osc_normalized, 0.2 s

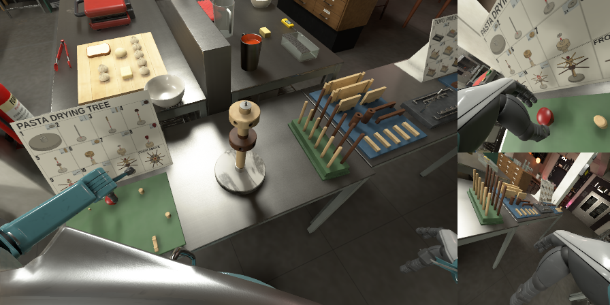R 329 -378 194, 9 15 -98, 87 -50 0, 96, tips 15 -12 123, 21 106 124, 4 106 125. L 293 502 70, -1 0 -100, -25 -97 0, 54, tips 15 -12 124, 21 -81 125, 4 -81 125. Base. Camera 89 19 768, 56 16 -81, 27 -96 0

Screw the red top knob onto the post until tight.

[0.000, 0.000, 0.000, 0.000, 0.000, 0.000, -1.00, 0.000, 0.000, 0.000, 0.000, 0.000, 0.000, 0.000, 0.000, 0.000, -0.002, -0.003, -0.104, 0.001, -0.011, 0.000, -0.13, 0.000, 0.000, 0.000, 0.000, 0.000, 0.000, 0.000, 0.000, 0.000, 0.000, 0.000, 0.000]
